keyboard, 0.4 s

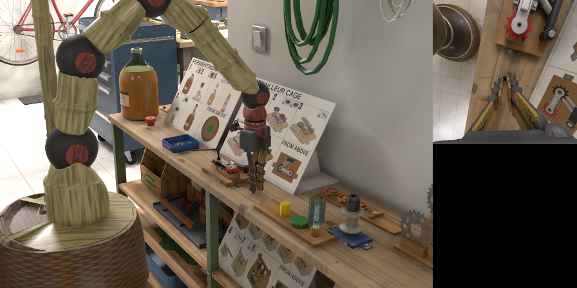R 109 676 1478, 1 100 -1, 65 0 76, 7. Base. Camera 708, 0 35 94, 100 1 0

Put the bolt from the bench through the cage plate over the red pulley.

> r8 x7
